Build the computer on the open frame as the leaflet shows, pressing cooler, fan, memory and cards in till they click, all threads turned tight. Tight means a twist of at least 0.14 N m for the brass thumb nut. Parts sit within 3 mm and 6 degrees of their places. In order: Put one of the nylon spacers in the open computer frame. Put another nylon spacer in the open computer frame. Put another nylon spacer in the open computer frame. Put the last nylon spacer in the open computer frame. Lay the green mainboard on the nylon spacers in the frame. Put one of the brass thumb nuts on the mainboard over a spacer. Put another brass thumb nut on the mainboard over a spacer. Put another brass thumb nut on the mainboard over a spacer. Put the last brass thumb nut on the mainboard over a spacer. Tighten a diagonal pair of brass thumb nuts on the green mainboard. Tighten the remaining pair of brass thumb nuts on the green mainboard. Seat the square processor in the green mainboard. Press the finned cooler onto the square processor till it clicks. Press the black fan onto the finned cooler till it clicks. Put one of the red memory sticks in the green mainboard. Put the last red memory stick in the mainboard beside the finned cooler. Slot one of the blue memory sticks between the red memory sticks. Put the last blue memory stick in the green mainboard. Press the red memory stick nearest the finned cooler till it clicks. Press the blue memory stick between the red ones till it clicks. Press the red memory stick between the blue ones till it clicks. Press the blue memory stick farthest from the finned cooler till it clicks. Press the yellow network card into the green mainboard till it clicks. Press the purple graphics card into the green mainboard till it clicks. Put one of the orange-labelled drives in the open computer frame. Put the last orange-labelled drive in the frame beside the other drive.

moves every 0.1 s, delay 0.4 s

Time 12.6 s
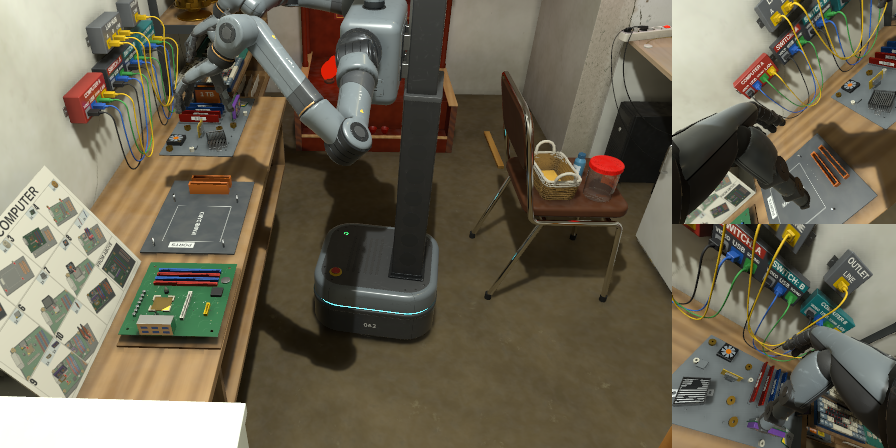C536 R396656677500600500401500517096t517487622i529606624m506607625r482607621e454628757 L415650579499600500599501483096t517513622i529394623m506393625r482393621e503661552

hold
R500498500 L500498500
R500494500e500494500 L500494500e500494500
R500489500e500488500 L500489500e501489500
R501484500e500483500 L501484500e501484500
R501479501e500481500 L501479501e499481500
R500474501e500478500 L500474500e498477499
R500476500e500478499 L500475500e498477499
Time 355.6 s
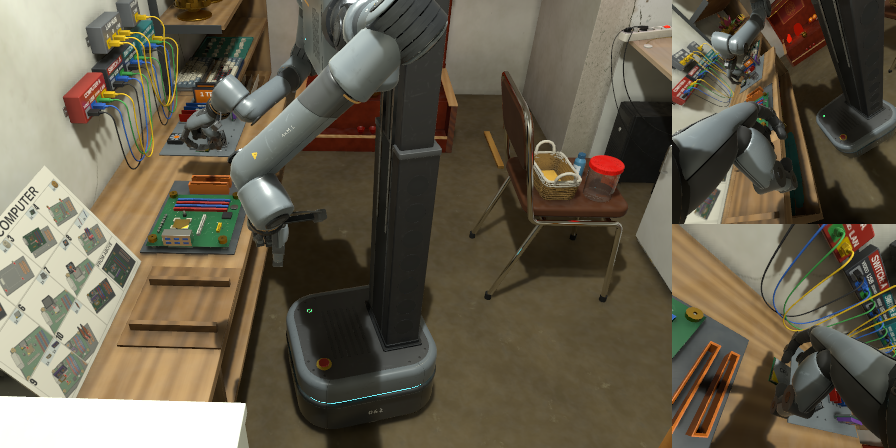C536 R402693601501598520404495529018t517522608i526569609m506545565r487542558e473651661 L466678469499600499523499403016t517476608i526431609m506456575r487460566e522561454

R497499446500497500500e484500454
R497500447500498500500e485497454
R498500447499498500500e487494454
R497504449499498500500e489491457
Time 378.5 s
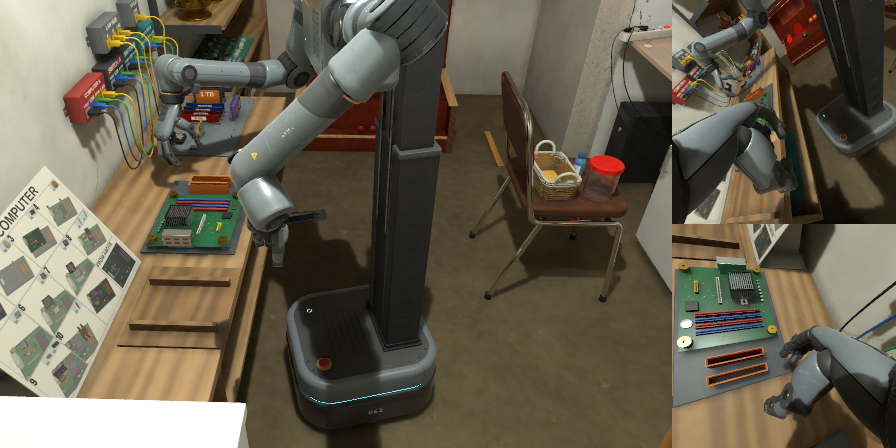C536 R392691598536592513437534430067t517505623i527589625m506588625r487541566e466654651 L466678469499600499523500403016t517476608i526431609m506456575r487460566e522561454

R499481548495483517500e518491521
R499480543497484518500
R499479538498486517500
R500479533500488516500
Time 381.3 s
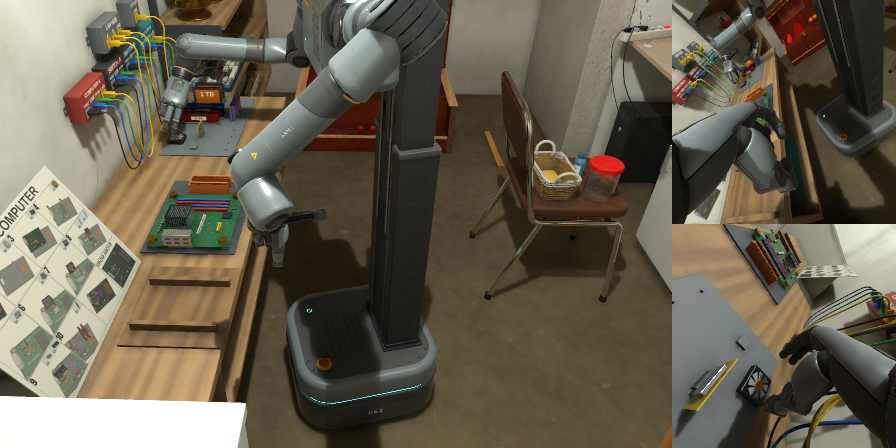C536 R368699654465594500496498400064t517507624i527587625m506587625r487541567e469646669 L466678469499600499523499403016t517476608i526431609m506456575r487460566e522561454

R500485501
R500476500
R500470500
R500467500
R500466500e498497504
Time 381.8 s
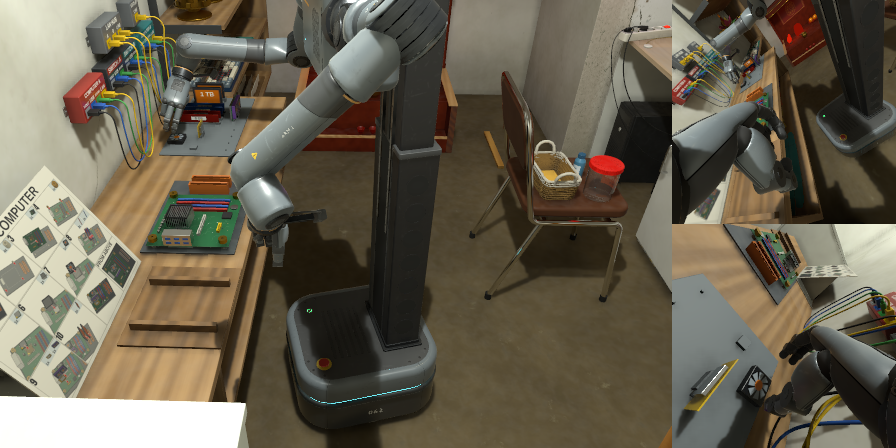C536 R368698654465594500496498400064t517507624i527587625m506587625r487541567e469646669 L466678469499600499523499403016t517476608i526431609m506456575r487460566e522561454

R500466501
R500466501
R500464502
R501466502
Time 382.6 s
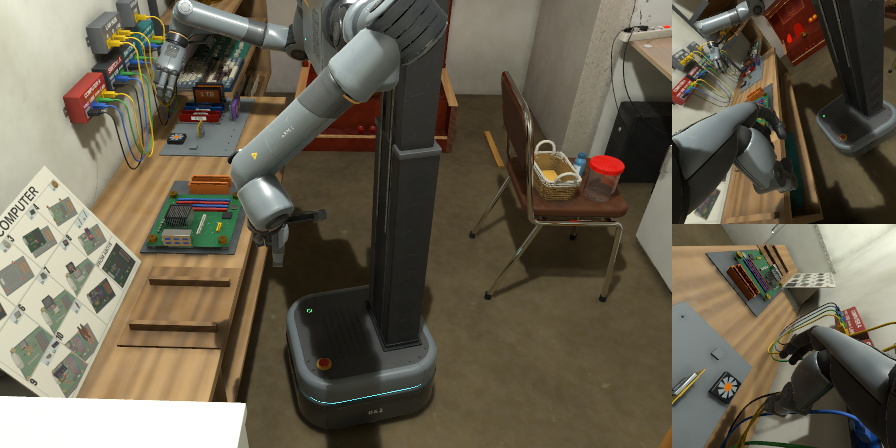C536 R368671654465594500495498400064t517507624i527587625m506587625r487541567e468642674 L466678469499600499523499403016t517476608i526431609m506456575r487460566e522561454

R500541500
R500541499
R500540500
R500538500
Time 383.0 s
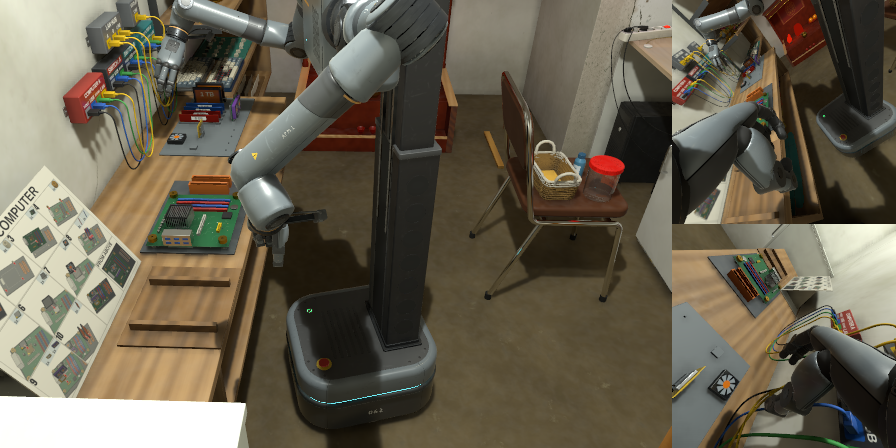C536 R368672656464593498497497400064t517507624i527587625m506587625r487541567e468642674 L466678469499600499523499403016t517476608i526431609m506456575r487460566e522561454

R500529500
R500519500
R500508500
hold
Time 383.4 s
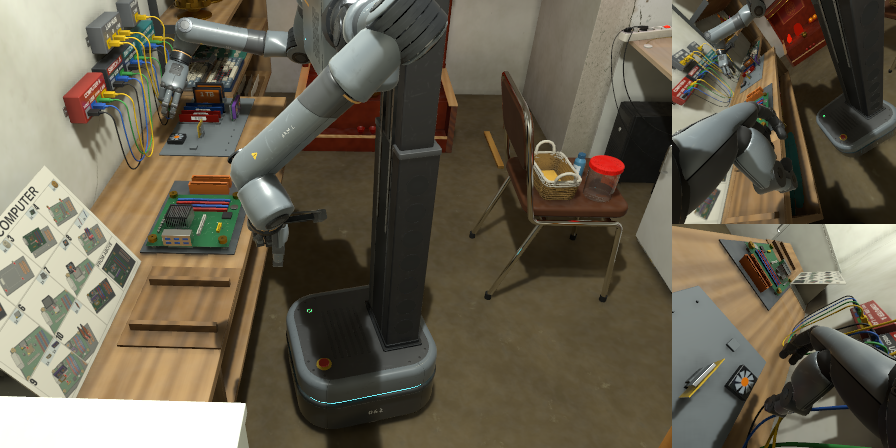C536 R368689656465594498497497400064t517507624i527587625m506587625r487541567e469645671 L466678469499600499523499403016t517476608i526431609m506456575r487460566e522561454

R501500500
hold
hold
hold
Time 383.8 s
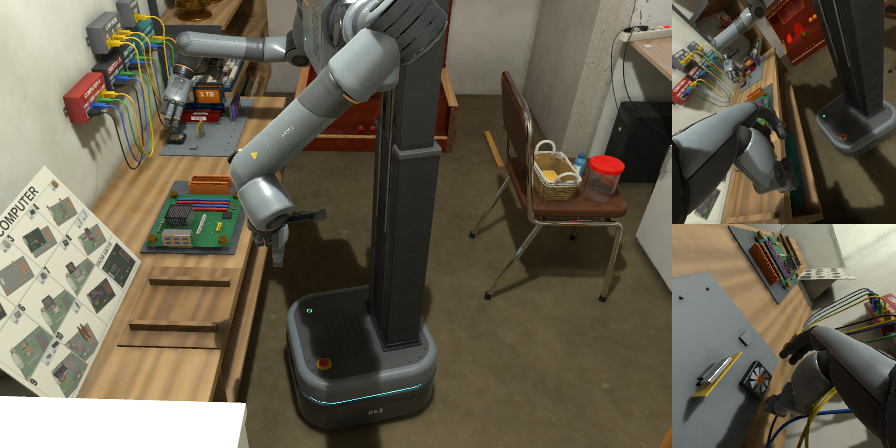C536 R368698656464593498497497400064t517507624i527587625m506587625r487541567e469646669 L466678469499600499523499403016t517476608i526431609m506456575r487460566e522561454

R500504500
R500509500
R499515499
R499519499
R500520500
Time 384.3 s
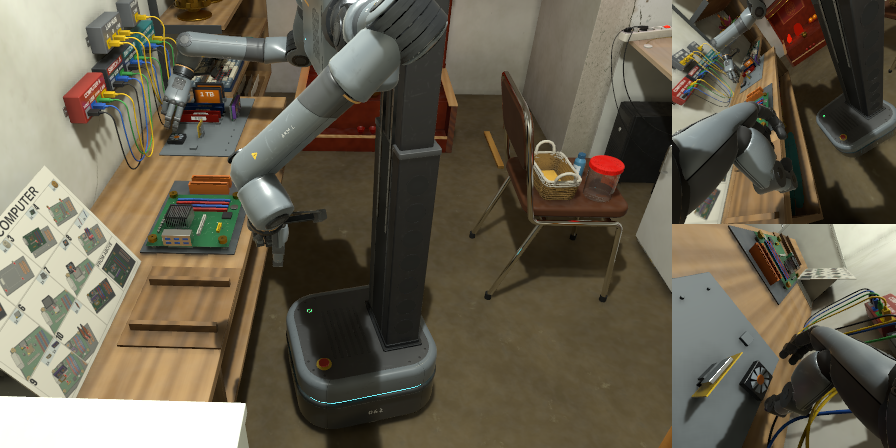C536 R368698656464593498497497400064t517507624i527587625m506587625r487541567e469646669 L466678469499600499523499403016t517476608i526431609m506456575r487460566e522561454

R500518500
R500513500
R500509500
R500505500
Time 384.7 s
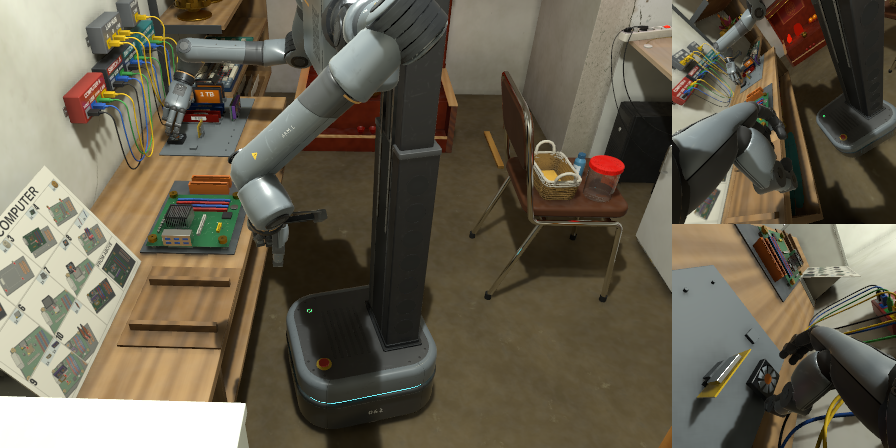C536 R368704656465593498497497400064t517507624i527587625m506587625r487541567e468647668 L466678469499600499523499403016t517476608i526431609m506456575r487460566e522561454

hold
hold
Rt500502500i500499500m500497500
Rt500504500i500497500m500495500
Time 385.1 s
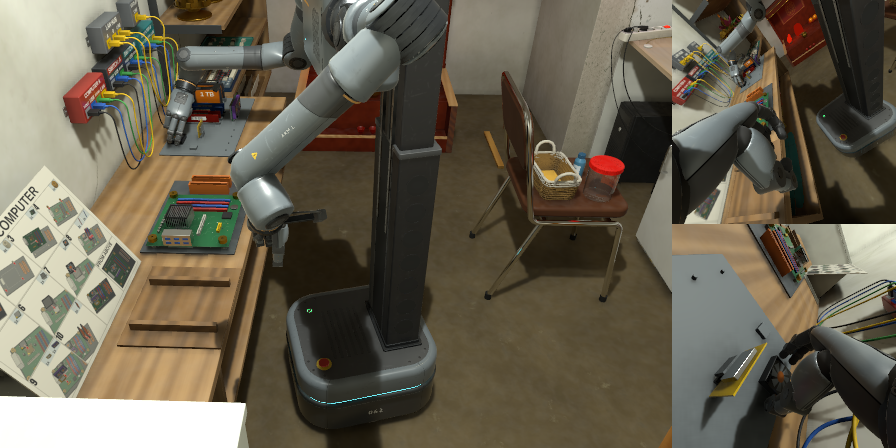C536 R368711656464593498497497400064t517507624i527587625m506587625r487541567e467647666 L466678469499600499523499403016t517476608i526431609m506456575r487460566e522561454

Rm500495500
Rt500504500i500497500m500495500
Rt500504500i500497500m500495500
Rt500504500i500497500m500495500
Rt500504500i500496500m500495500
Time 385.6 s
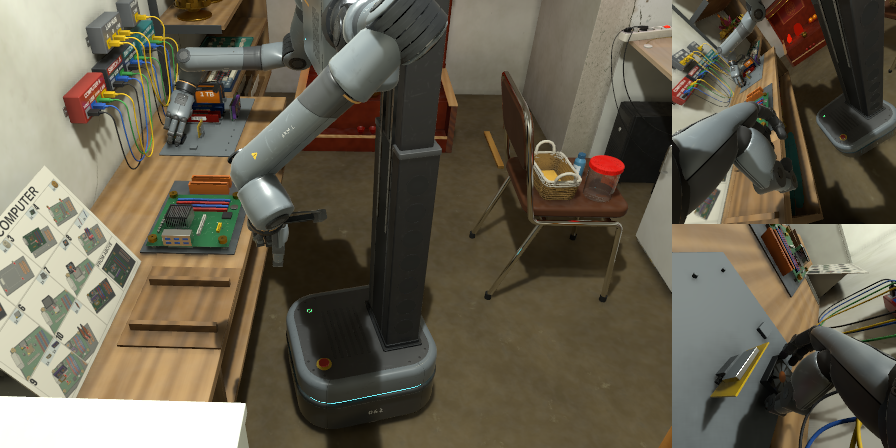C536 R368711656464593498497497400059t517509624i527585625m506584625r487541567e466647666 L466678469499600499523499403016t517476608i526431609m506456575r487460566e522561454

Rt500504500i500495500m500495500
Rt500499500i500495500m500499500
Ri499494500
Rt500508499i500496499m500495499r500500499
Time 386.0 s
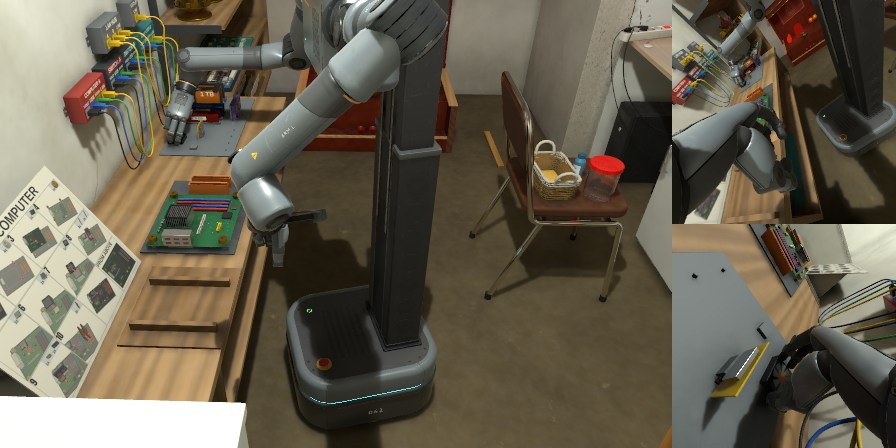C536 R368711656464593498497497400050t517513624i527581625m506578625r487541567e466647666 L466678469499600499523499403016t517476608i526431609m506456575r487460566e522561454

Rt502528494i499489497m500487496r500500497
Rt504544486i499482495m500480493
Rt505546484i498478495m500478492r500500497
Rt505546483i498476494m500476491r500500497
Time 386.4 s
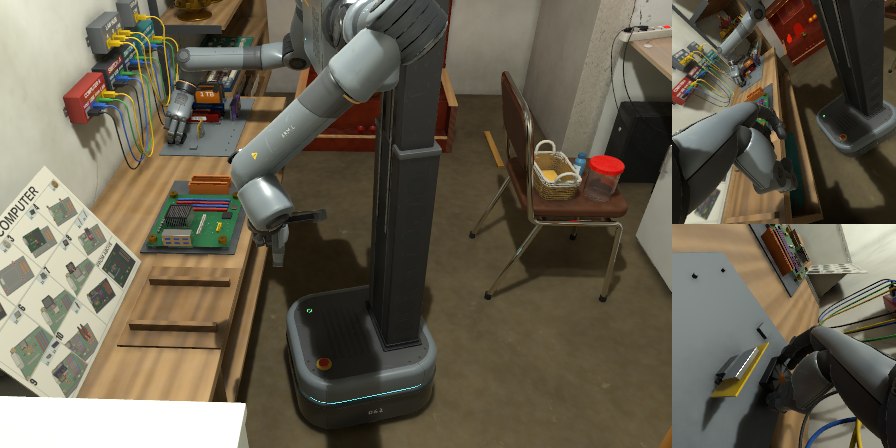C536 R368711656464593498497497400048t517512624i526576625m506576625r487541567e466647666 L466678469499600499523499403016t517476608i526431609m506456575r487460566e522561454

Rr500500497
Rr500500497
Rr500500497
hold
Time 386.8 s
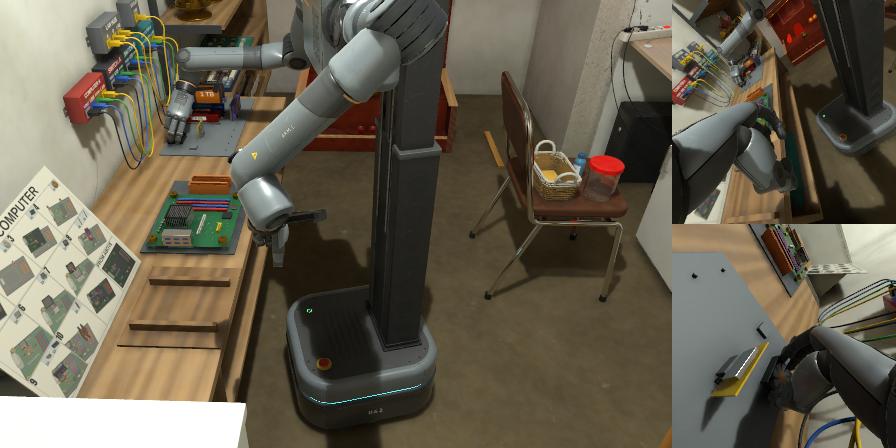C536 R368711656464593498497497400043t516516623i526576625m506575624r487541563e466647666 L466678469499600499523499403016t517476608i526431609m506456575r487460566e522561454

R500500500r500501497
R501496500
R500490500
R499483500t507545483i498475493m500478492r500501499
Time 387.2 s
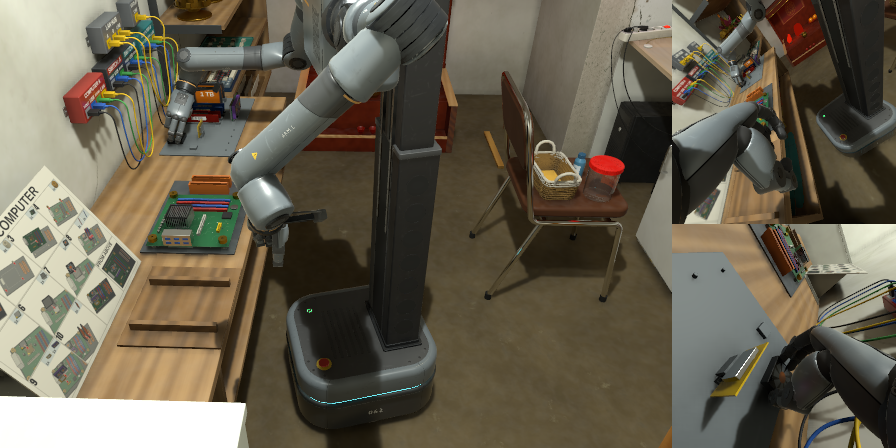C536 R368711656464593498497497400042t516517623i526576625m506574624r487541559e467647666 L466678469499600499523499403016t517476608i526431609m506456575r487460566e522561454

R500479499
R501478497
R502478495
R502480493e504501500
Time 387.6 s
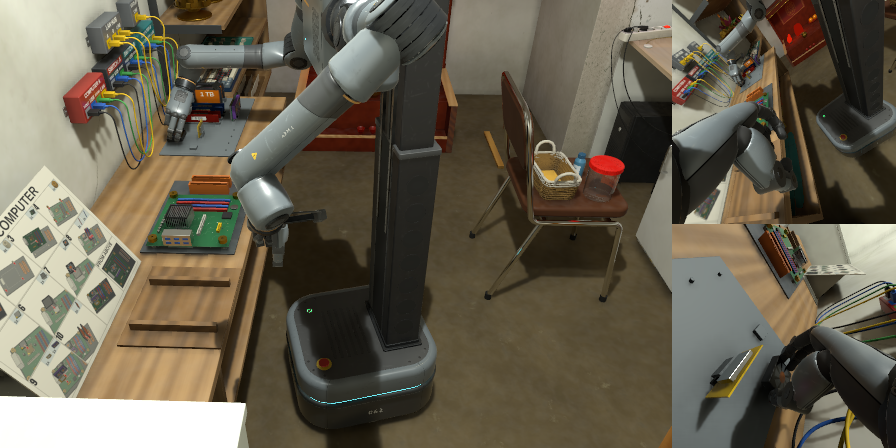C536 R368708656464593498497497400042t516517623i526577625m506574624r487542557e467647667 L466678469499600499523499403016t517476608i526431609m506456575r487460566e522561454

R503481490
R504482484
R506483477
R510487465
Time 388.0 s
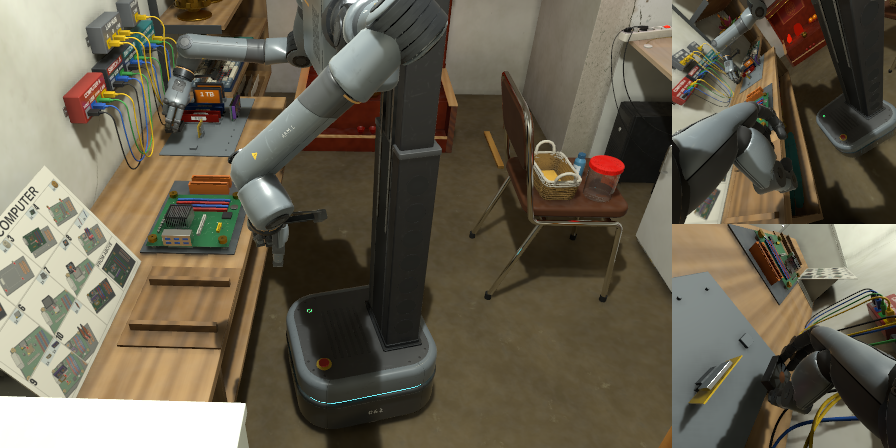C536 R368698654464593499497498400042t517517623i526577625m506574624r486543557e469646669 L466678469499600499523499403016t517476608i526431609m506456575r487460566e522561454

R512491455500499500500
R514496449
R514499449e510510484
R513500449e508510482
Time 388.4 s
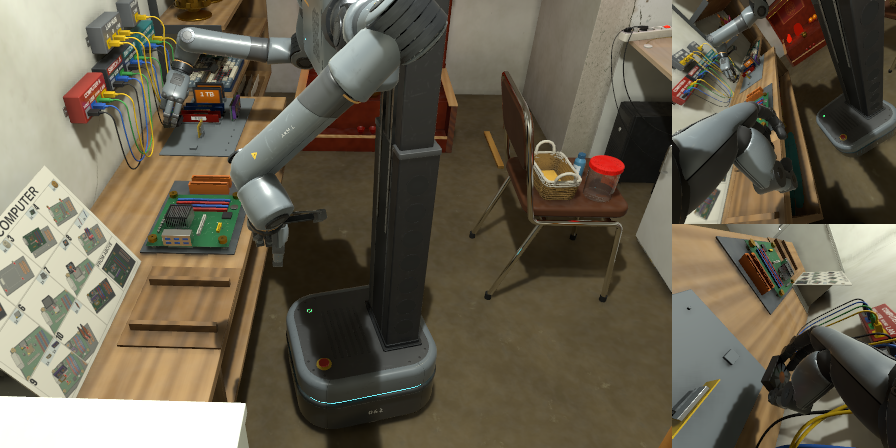C536 R371691646464593499497498400042t517517623i526577625m506574624r486543557e472647668 L466678469499600499523499403016t517476608i526431609m506456575r487460566e522561454

R514500448e507509482
R514500449500499500500e505508483
R514500449e504508482
R514499449e503508481
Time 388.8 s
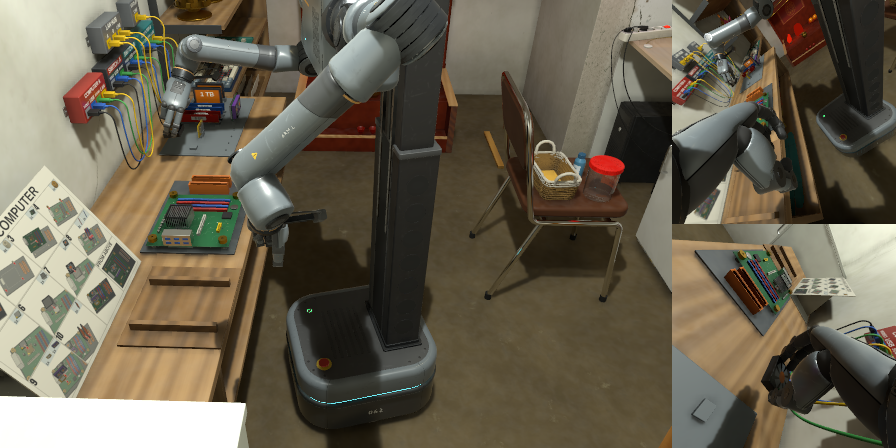C536 R376689625464593499498498400042t517517623i526577625m506574624r486543557e477651663 L466678469499600499523499403016t517476608i526431609m506456575r487460566e522561454

R514499449e502507479
R514500449e501506478
R513500449e500506477
R513500449e499506476
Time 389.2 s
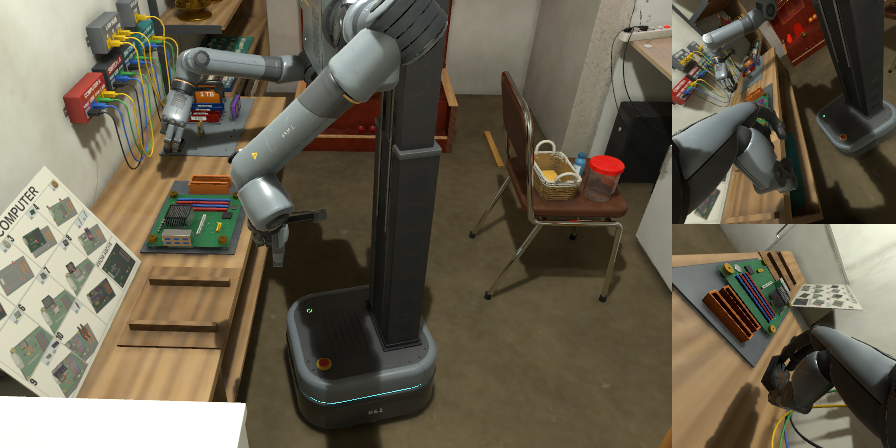C536 R382689603465594499499498400042t517517623i526577625m506574624r486543557e479655656 L466678469499600499523499403016t517476608i526431609m506456575r487460566e522561454

R514500449500499500500e494503483
R514500449e489501491
R514500450e483499494
R514500451e480499494
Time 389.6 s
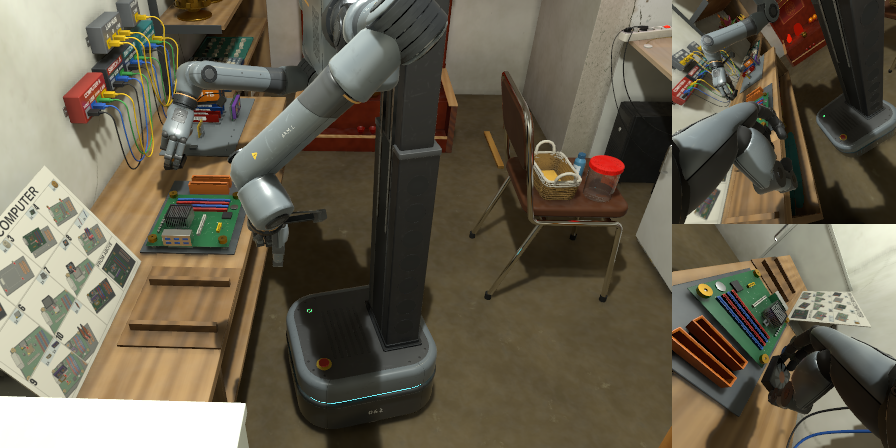C536 R388689580465594498499498400042t517517623i526577625m506574624r486543557e480657646 L466678469499600499523499403016t517476608i526431609m506456575r487460566e522561454

R514500450e479498489
R513501453e479498488
R511503459499499501500e479496490
R507508475e484497496
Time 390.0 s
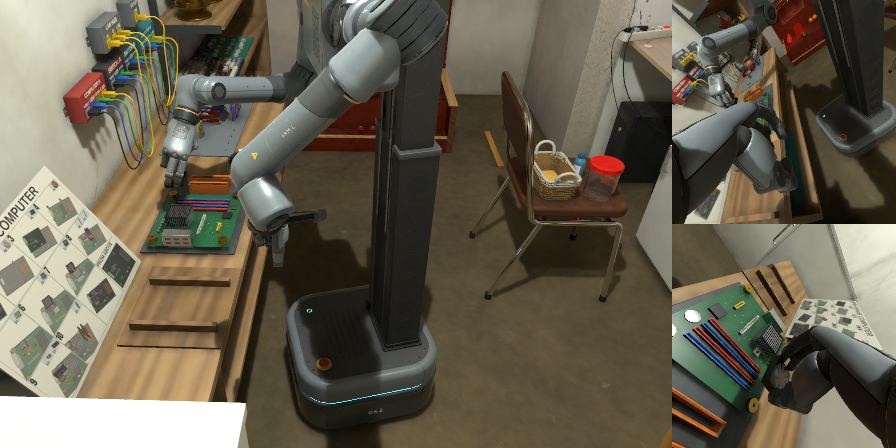C536 R394689558465594498499498400042t517517623i526577625m506574624r486543557e475658640 L466678469499600499523499403016t517476608i526431609m506456575r487460566e522561454

R503511490e491497501
R501508499e496499503
hold
R500500501500500500500
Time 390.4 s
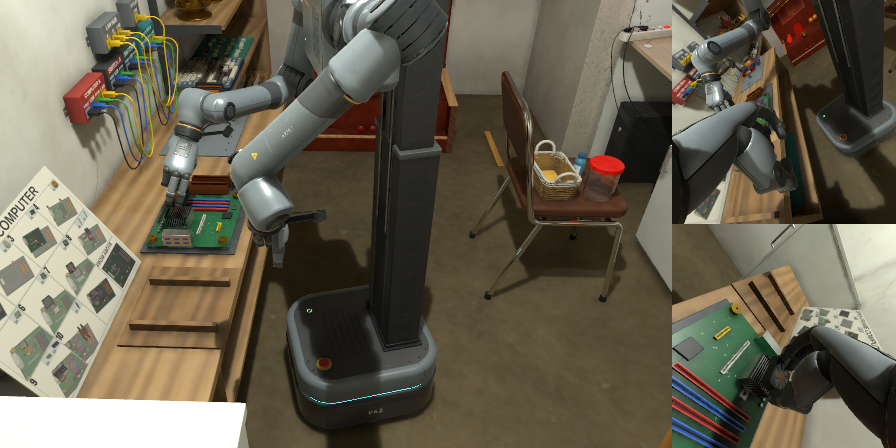C536 R399690539464593498500498400042t517517623i526577625m506574624r486543557e466657636 L466678469499600499523499403016t517476608i526431609m506456575r487460566e522561454

hold
hold
hold
hold
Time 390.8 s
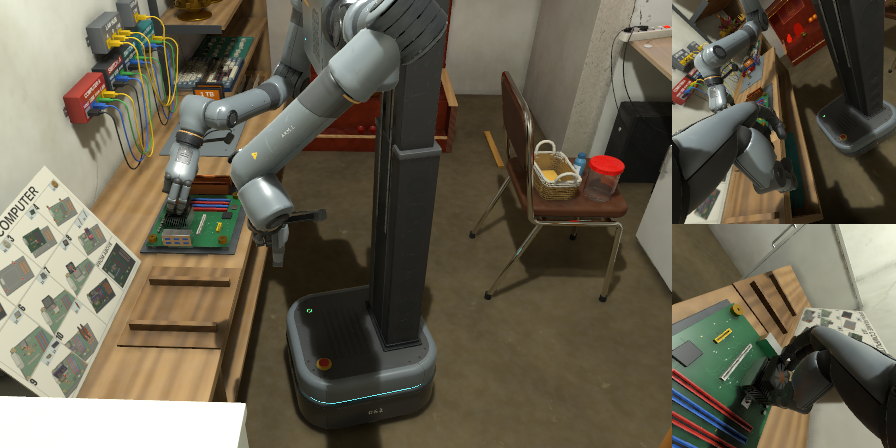C536 R400693538464593498500497400042t517517623i526577625m506574624r486543557e463657636 L466678469499600499523499403016t517476608i526431609m506456575r487460566e522561454

R501499501499500503500
R501498501498500506500
R502498501497501508500
R502498501497501510500
R502498501497500509500
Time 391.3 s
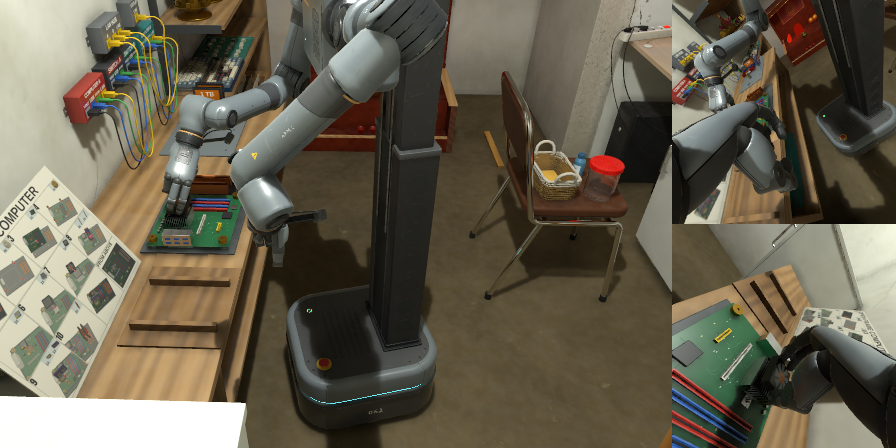C536 R399693538464593498500498400042t517517623i526577625m506574624r486543557e463657636 L466678469499600499523499403016t517476608i526431609m506456575r487460566e522561454

R502498501497500508500t508545483i498474493
hold
hold
hold
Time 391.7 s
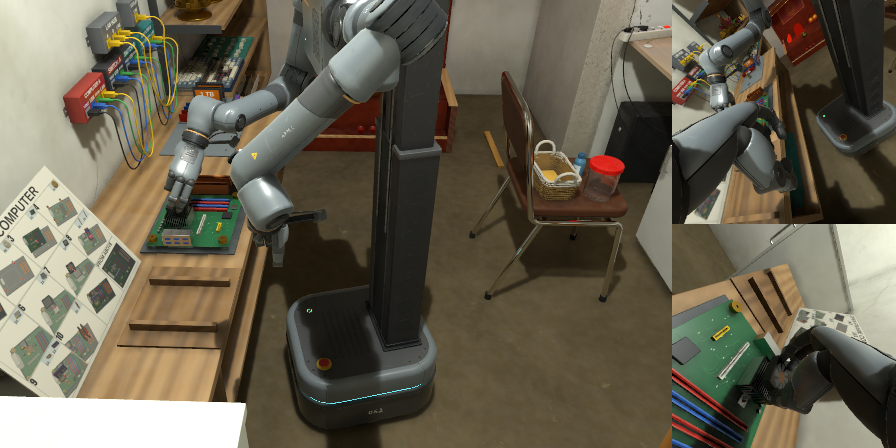C536 R400692539454589495499494400042t517517623i526577625m506574624r486543557e468657638 L466678469499600499523499403016t517476608i526431609m506456575r487460566e522561454

hold
hold
R499503500500499501500
R498507500501498502500t504545483
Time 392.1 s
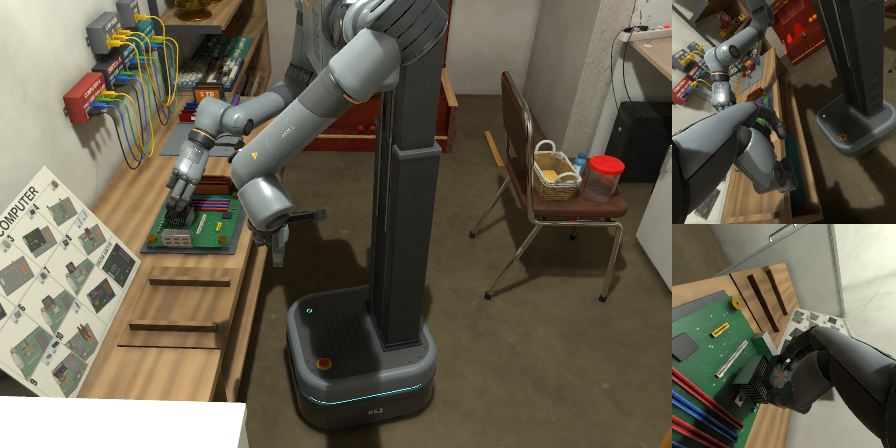C536 R400692539448585493500491400042t519517623i526577625m506573624r486543557e471658640 L466678469499600499523499403016t517476608i526431609m506456575r487460566e522561454

R498508500501498502500
R498508499501498501500
R499506500
R500504500
R500503500
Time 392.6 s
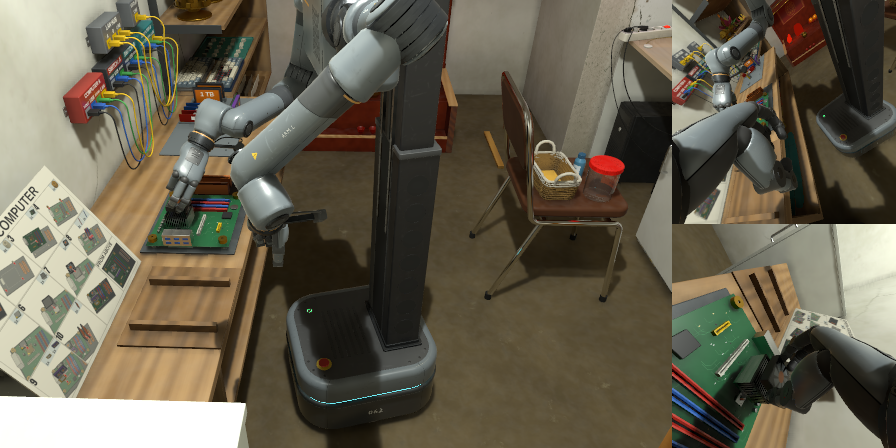C536 R400693539447584492501492400042t519517623i526577625m506573624r486543557e471658640 L466678469499600499523499403016t517476608i526431609m506456575r487460566e522561454

R500503500
hold
hold
R500506500
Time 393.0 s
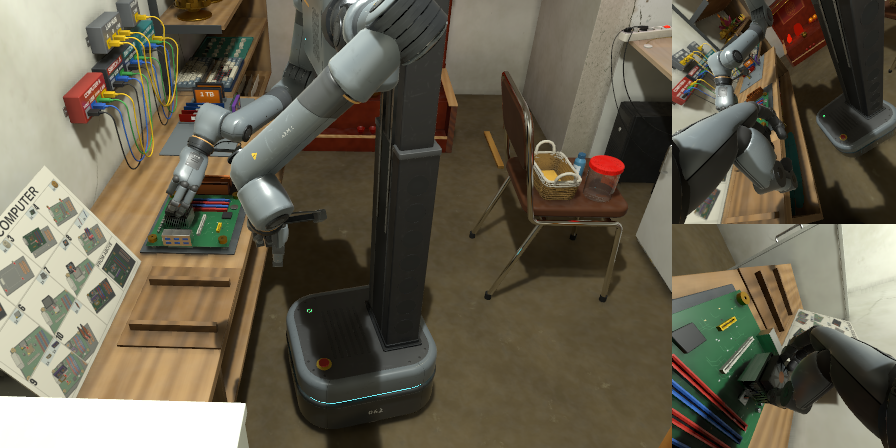C536 R399696538446584492503493400042t518517623i526577625m506573624r486543557e470658640 L466678469499600499523499403016t517476608i526431609m506456575r487460566e522561454

R500510500
R500513501
R500516501
R499518501t505545483i498475494
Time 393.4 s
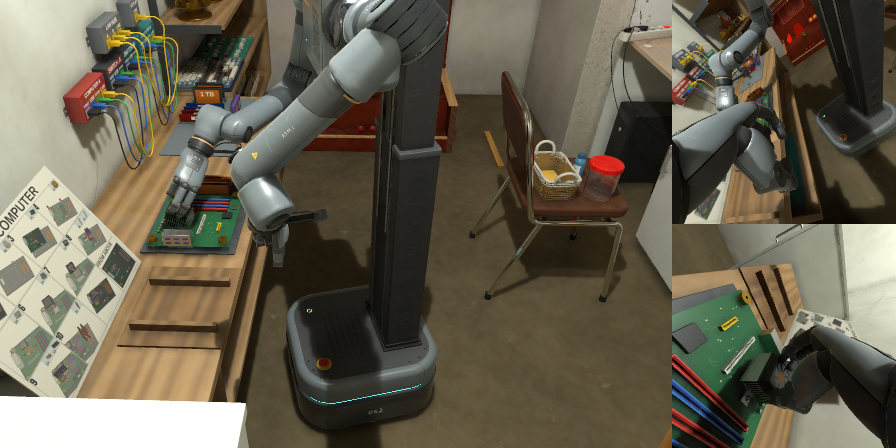C536 R399696538446584492503493400042t518517623i526577625m506573624r486543557e470658640 L466678469499600499523499403016t517476608i526431609m506456575r487460566e522561454

R499520501
hold
hold
R499516501
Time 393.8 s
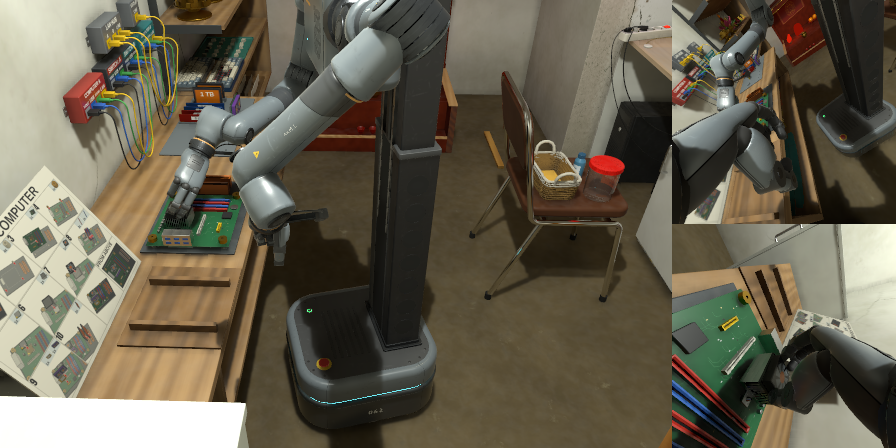C536 R399697538445583491503491400042t516517623i526577625m506574624r486543557e471658640 L467678469499600499523499403016t517476608i526431609m506456575r487460566e522561454

R499512501
R499507501
R499502501
R499498501
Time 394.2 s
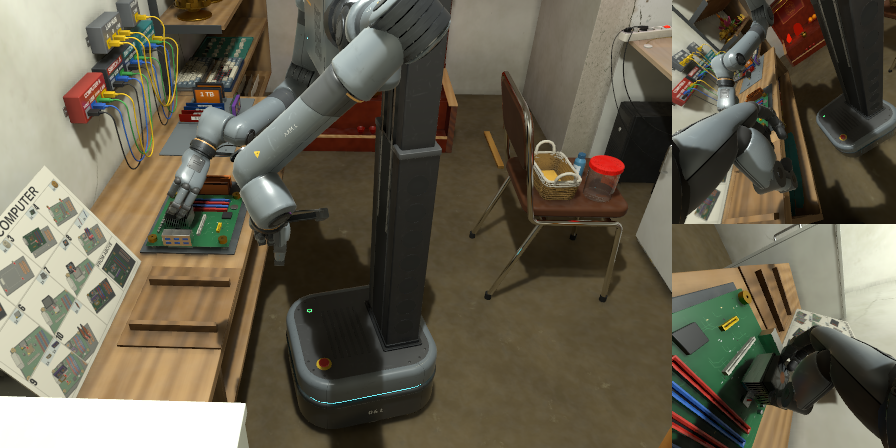C536 R399697538444582491503490400042t516516623i526576625m506573624r486543557e471658639 L467678469499600499523499403016t517476608i526431609m506456575r487460566e522562454

R499496500
R499496501
R499496501
L500500501
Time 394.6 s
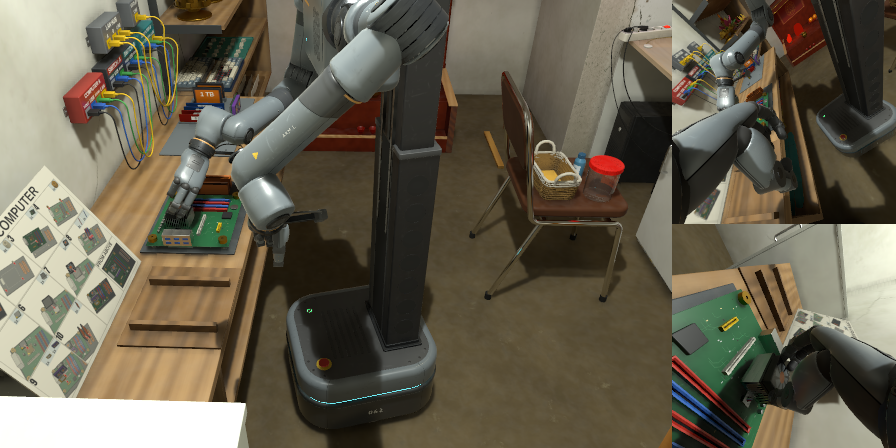C536 R399697538446584492503492400042t516517623i526577625m506573624r486543557e471658640 L466678469499600499523499403016t517476608i526431609m506456575r487460566e522562454

hold
hold
hold
Rt501524495i499487498m500488497
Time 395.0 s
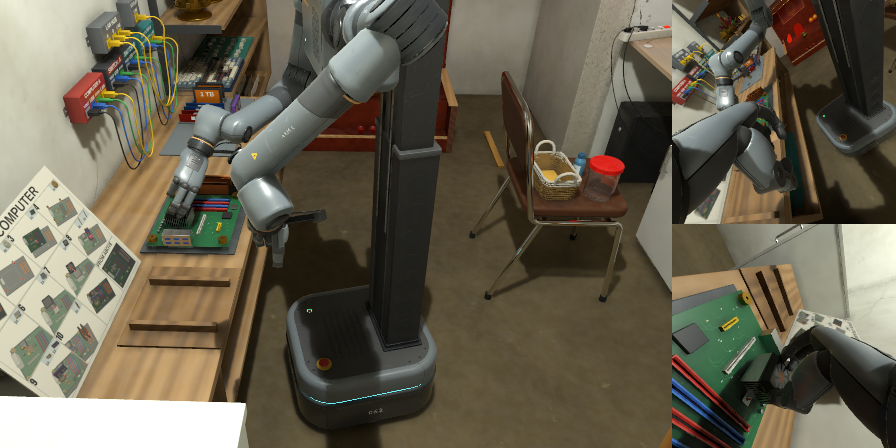C536 R399697538447584492503493400042t517517623i526577625m506574625r486543557e470658640 L466678469499600499523499403016t517476608i526431609m506456575r487460566e522561454

Rt500499500i500499500m500499500
Ri500501500m500501500
Rt500499500i500501500m500502500
Rt500499500i500501500m500503500
Rt500498500i500502500m500503500 L501500500
R500500499t500493500i501507500m500508500r500499504
Rt500492500i501509499m500508500r500498506
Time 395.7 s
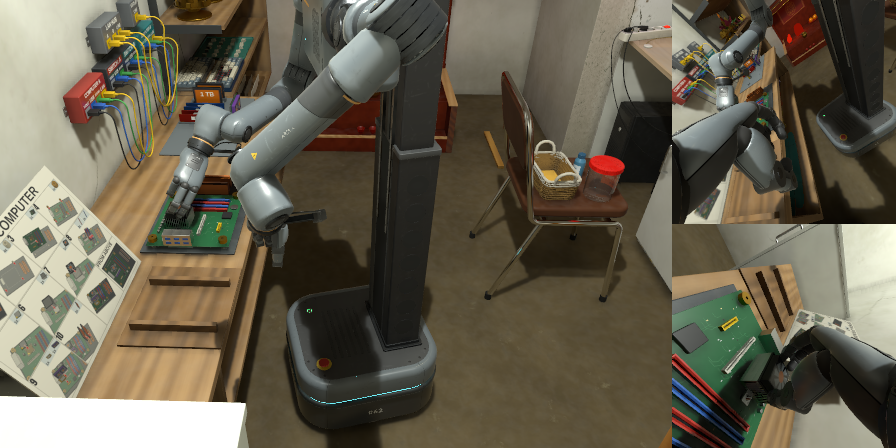C536 R399696539447584492503493400045t517515623i526579625m506574625r486543557e470657640 L466678469499600499523499403016t517476608i526431609m506456575r487460566e522561454

Rt500495500i500505499r500498507
Ri500499500r500499505
R501497501i500497500r500500504
R501490501t500501500
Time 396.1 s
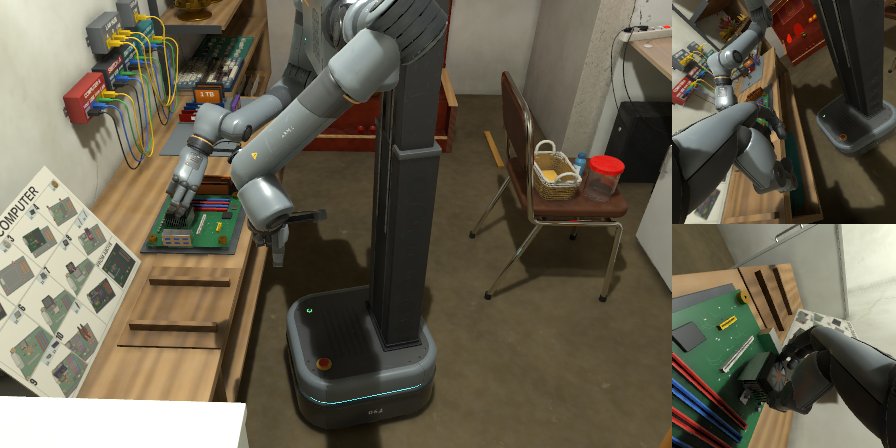C536 R399696539446584492503493400051t517513623i527583625m506579625r487542557e469657640 L466678469499600499523499403016t517476608i526431609m506456575r487460566e522561454

R500484505
R499479513501500499500r500500501
R498483528501500497500t500506500i499495500m500494500e499495521
R496494543501500495500t500511500i499489500m500488500e502492533
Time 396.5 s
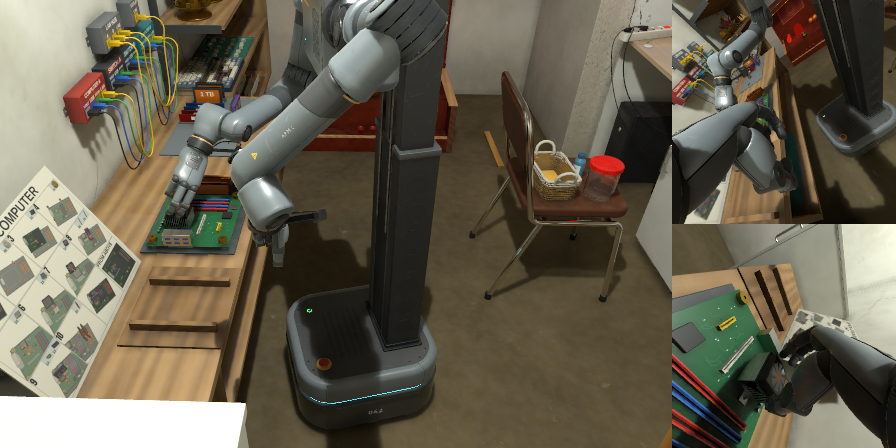C536 R399695538446584492503493400061t517508623i527586625m506585625r487540565e469657640 L466678469499600499523499403016t517476608i526431609m506456575r487460566e522561454

R496502552501500494500t500512500i499488500m500488500
R497504554501500494500t500511500i499488500m500487500
R496504556501500493500t500509500i499488500m500487500 L499499500
R496504555501500493500t500509500i499489500m500494500
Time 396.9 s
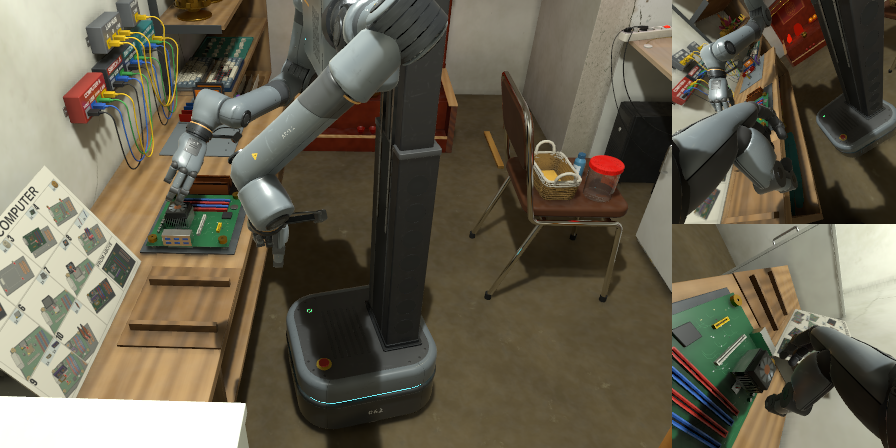C536 R399688544448585493503494400058t517510624i527584625m506583625r487540567e469656645 L466678469499600499523500403016t517476608i526431609m506456575r487460566e522561454

R496504554502500494500t500509500i499494500m500495499e504475538 L500500500
R496504554502500494500t500503499i500497499m500496499e505473536
R496504555501500494500t501516495i499490497m500489496r500500498e504470535
R497504554501500494500t499502500i500499500m500499500r500499500e503468532
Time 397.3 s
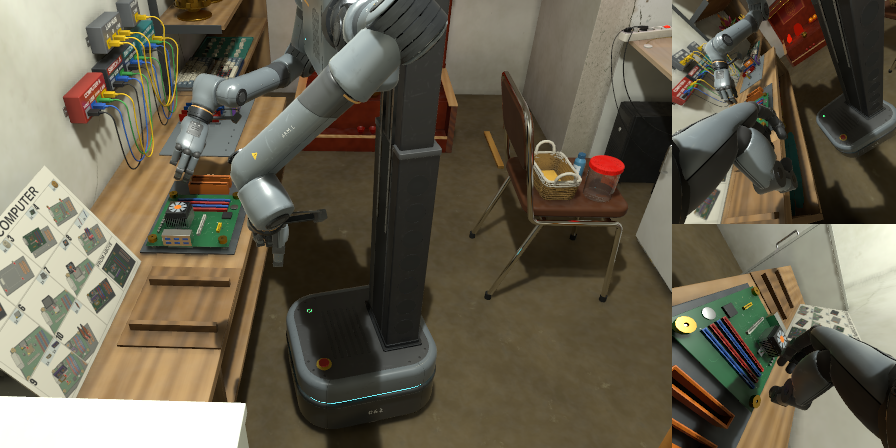C536 R397689568456589494503495400028t517523624i525569625m506567625r487540567e470649664 L466678469499600499523499403016t517476608i526431609m506456575r487460566e522561454

R496504554502500493500t501510497i500495498m500497498r500500499e502467528
R496504555502500493500t499494502i500505501m500505502r500500501e502468524
R496504554501500494500e503470521
R497504554501500494500t499494502e503473517
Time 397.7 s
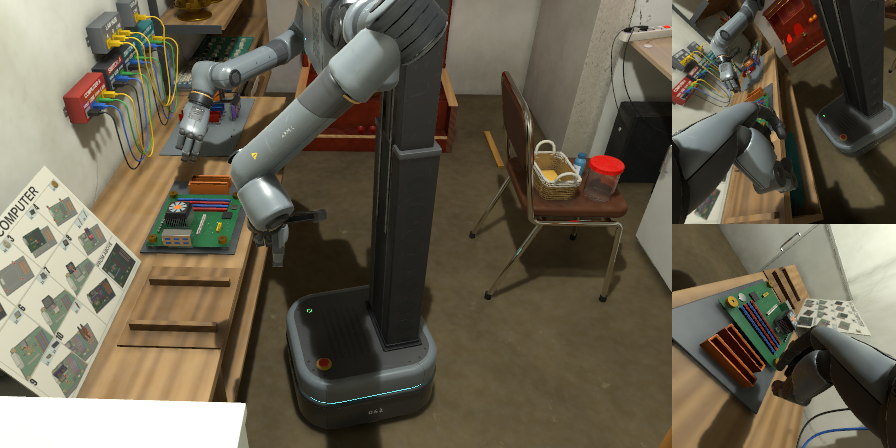C536 R396691591464593495503496400010t517533622i525560624m506559624r487540566e472637680 L466678469499600499523500403016t517476608i526431609m506456575r487460566e522561454

R497504555501500493500i500501501e503477513
R497504554501500493500e502482509
R496504554502499494500e502487506
R497504554502499494500
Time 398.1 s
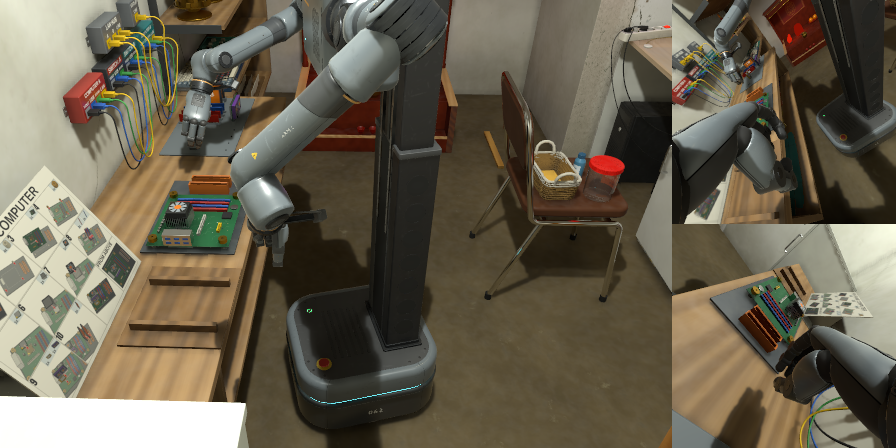C536 R395693614472596497503498400009t517534623i525560624m506560624r487540566e473624691 L466678469499600499523499403016t517476608i526431609m506456575r487460566e522561454

R497504554502500493500
R497504554501500493500
R496504554501500494500
R496504555502500494500
